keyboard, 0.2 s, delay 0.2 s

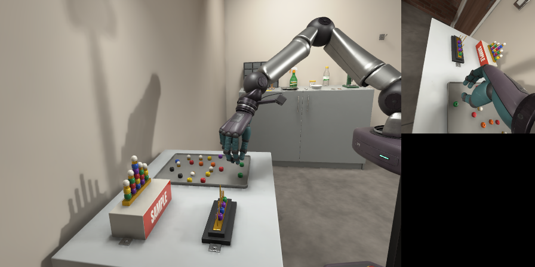R 100 284 754, -1 100 0, -68 0 -73, 18, tips 15 31 124, 24 63 125, 6 64 125, -9 40 66, -21 39 60. Base. Camera 365, -1 26 97, 100 5 0

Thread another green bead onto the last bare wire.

> d1 f7 w5
